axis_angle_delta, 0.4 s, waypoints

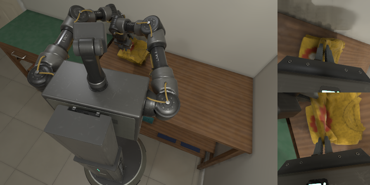R 609 63 108, 38 -3 -92, -14 -99 -3, 8. L 743 50 108, 27 -42 -87, -13 -91 40, 8. Base. Camera -260 -200 942, 53 8 -84, 22 -97 4

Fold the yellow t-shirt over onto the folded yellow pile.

right position: -0.5 -2.8 3.1; rotation: 0.32 -0.95 0.00 1.4; gripper: 0.8
left position: -0.8 -2.8 3.1; rotation: -0.36 0.86 -0.36 2.5; gripper: 0.8
base: 0.0 0.0 0.0
